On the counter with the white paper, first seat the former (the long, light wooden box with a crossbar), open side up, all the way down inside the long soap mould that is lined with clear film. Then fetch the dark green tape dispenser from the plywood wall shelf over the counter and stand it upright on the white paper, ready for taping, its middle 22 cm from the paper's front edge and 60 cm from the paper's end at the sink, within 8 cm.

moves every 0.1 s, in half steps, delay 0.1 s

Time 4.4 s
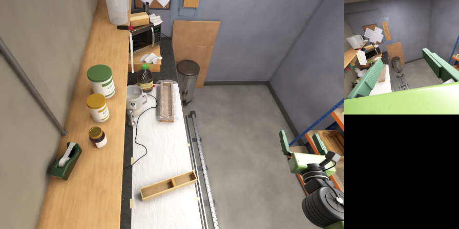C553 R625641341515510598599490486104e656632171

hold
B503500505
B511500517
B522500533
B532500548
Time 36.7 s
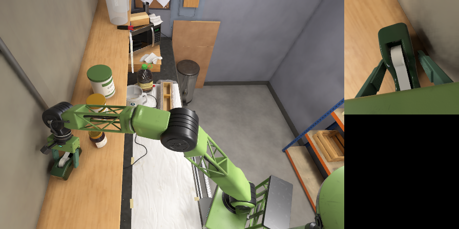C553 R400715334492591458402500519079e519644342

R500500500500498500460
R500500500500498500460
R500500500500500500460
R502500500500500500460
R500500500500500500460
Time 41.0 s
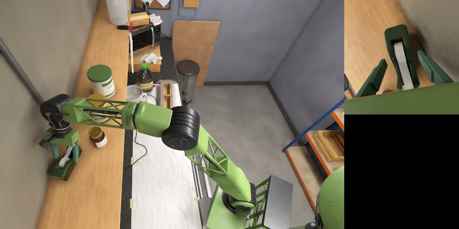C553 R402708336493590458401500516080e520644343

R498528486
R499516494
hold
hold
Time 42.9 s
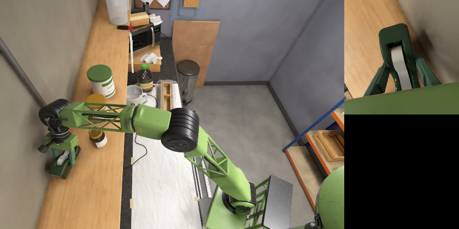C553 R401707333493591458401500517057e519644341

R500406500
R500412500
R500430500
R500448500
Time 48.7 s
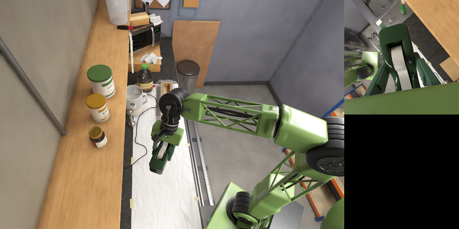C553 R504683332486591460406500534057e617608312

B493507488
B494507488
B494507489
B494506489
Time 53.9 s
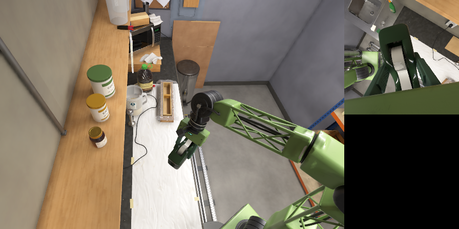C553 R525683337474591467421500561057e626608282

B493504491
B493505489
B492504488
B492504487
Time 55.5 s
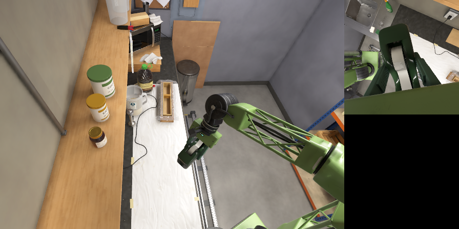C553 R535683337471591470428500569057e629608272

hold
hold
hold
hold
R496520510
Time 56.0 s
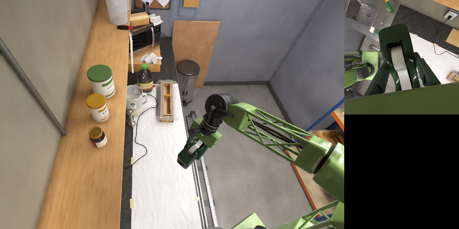C553 R535683337471591470428500569057e629608272

R493546519
R487572530500504500500
R486586536500508500500
R485592540500510500500
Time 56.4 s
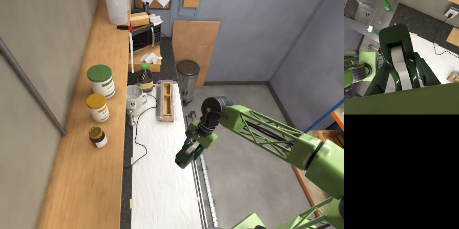C553 R533693341470591470429500570057e626609276

R485596542500512500500
R483596540500514500500
R486594538502514500500
R485594540502514500500
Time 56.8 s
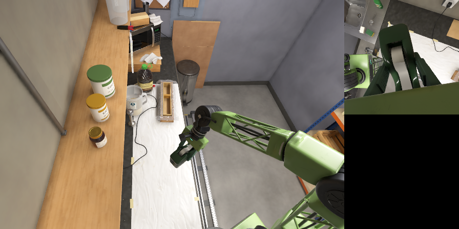C553 R529714350468590472435501576057e617610287

R483594540500514500500
R483596542500516500500
R485596542500516500500
R485594540500514500500
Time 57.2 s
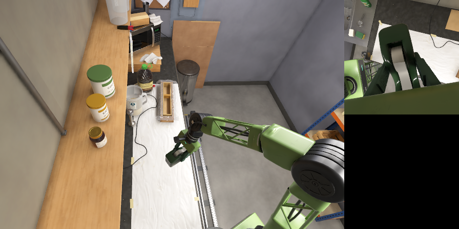C553 R525736358465590476444500583057e608614299

R485596540502514500500
R483596540502516500500
R485594540500516500500
R483594540500514500500
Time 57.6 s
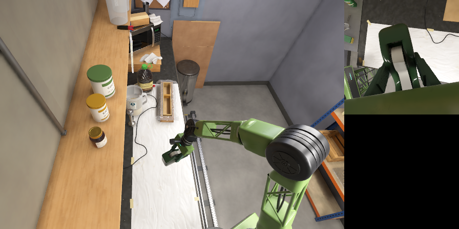C553 R522758367462591480453500588057e597620314

R483596540500514500500
R485596540500516500500
R487596542500516500500
R485596542502514500500
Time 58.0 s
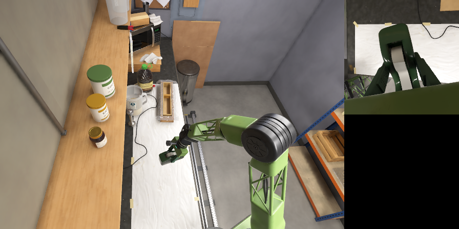C553 R518779376461590484464501593057e585629330

R483596540502514500500
R483594540500514500500
R485594542500516500500
R485596542500516500500
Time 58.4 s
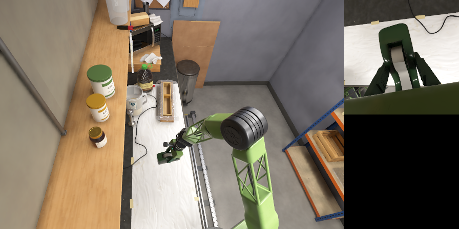C553 R514801384459591488474501596057e574642347

R485596540502514500500
R483596540502512500500
R486594538500512500500
R486590538500510500500
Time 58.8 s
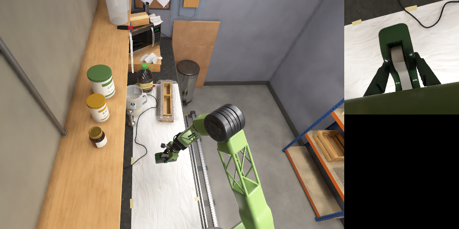C553 R511822393458591493484500599057e564658362

R486582536502506500500
R490564527
R493542517500502500500
R496518510
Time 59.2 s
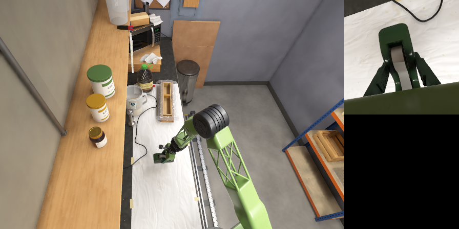C553 R508841400458591495489500599057e556673373

hold
hold
hold
R502516500
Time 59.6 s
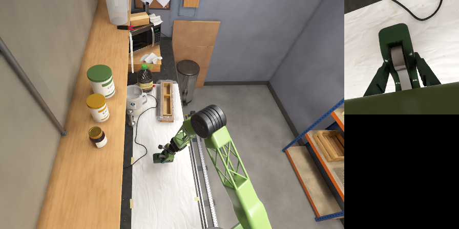C553 R507843402459591495490500599057e555676375

R502534500
R502546500
R502542500
R502532500
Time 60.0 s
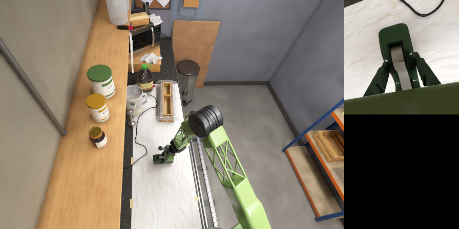C553 R507850402459591495489500599057e553682379

R500522500
R500516500
R502514498
R502508500
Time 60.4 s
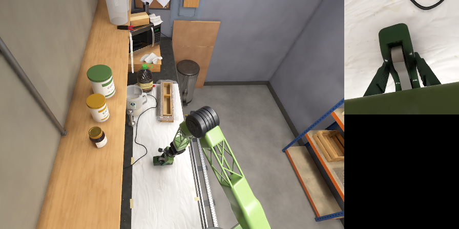C553 R507856402458591495489500599057e551687381

hold
hold
R500506500500500500519
hold
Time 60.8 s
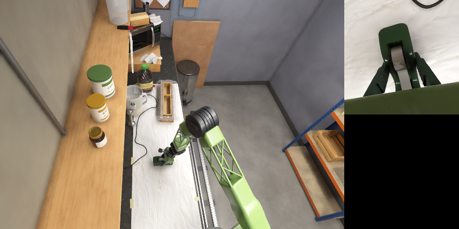C553 R508857402458591495489500599057e551688382

hold
hold
hold
hold
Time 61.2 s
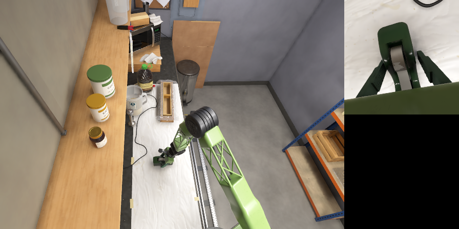C553 R508858402458591495490500599076e550688382

R504490501500500500506
R512472500
R520452501500500500515
R524438502
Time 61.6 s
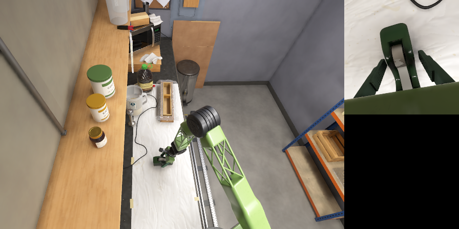C553 R509854402458591496490500599084e552686381

R522428502500500500506
R520420501
R518420501
R514422500
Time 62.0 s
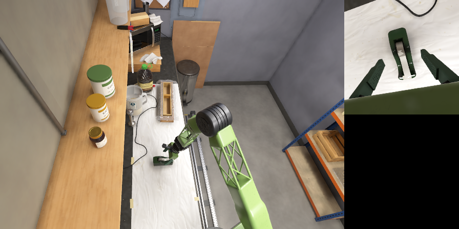C553 R514837402458591496490500599095e560672375

R508434501
R506452501
R504472501
R500488500
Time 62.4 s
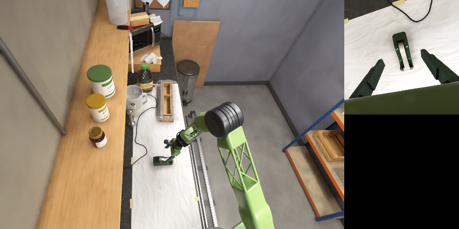C553 R516825403458591496490500599095e567661368

hold
hold
hold
hold
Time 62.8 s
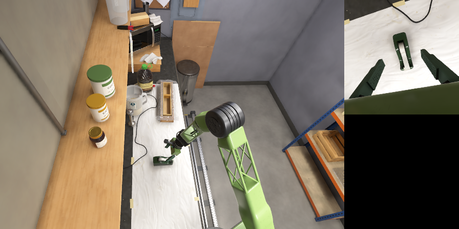C553 R516824403458591496490500599095e568660367

hold
hold
hold
hold
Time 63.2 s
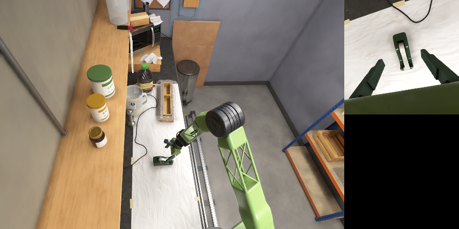C553 R516824403458591496490500599095e568660367

hold
hold
hold
hold
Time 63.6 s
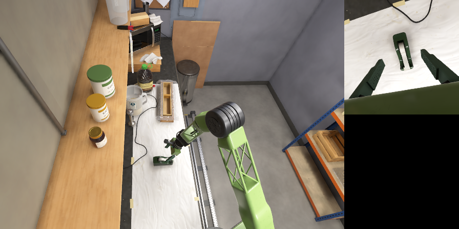C553 R516824403458591496490500599095e568660367

done
